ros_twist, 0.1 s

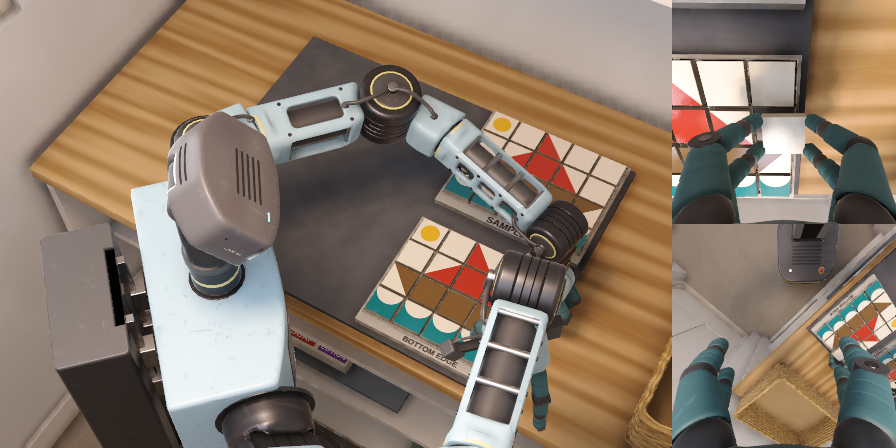R 372 -176 335, 0 0 -100, 0 100 0, 112, tips 19 -66 131, 19 66 131, -19 66 131, -19 -66 131. L 529 45 53, 0 0 -100, 70 -71 0, 41, tips 18 28 130, 19 -29 131, -19 -28 131, -19 29 131. Base. Camera 76 -668 1509, 10 54 -83, 97 -24 -4

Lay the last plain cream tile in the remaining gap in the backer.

right_twist: {linear: {x: 0.000, y: 0.000, z: 0.000}, angular: {x: 0.00, y: 0.00, z: 0.00}}
right_gripper: {position: 0.112}
right_thumb: {thumb_x: 0.000, thumb_y: 0.000, thumb_z: 0.000}
right_index: {index_x: 0.000, index_y: 0.000, index_z: 0.000}
right_middle: {middle_x: 0.000, middle_y: 0.000, middle_z: 0.000}
right_ring: {ring_x: 0.000, ring_y: 0.000, ring_z: 0.000}
left_twist: {linear: {x: 0.000, y: -0.004, z: -0.038}, angular: {x: 0.00, y: 0.00, z: -0.04}}
left_gripper: {position: 0.026}
left_thumb: {thumb_x: 0.000, thumb_y: 0.000, thumb_z: 0.000}
left_index: {index_x: 0.000, index_y: 0.000, index_z: 0.000}
left_middle: {middle_x: 0.000, middle_y: 0.000, middle_z: 0.000}
left_ring: {ring_x: 0.000, ring_y: 0.000, ring_z: 0.000}
cmd_vel: {linear: {x: 0.000, y: 0.000}, angular: {z: 0.00}}
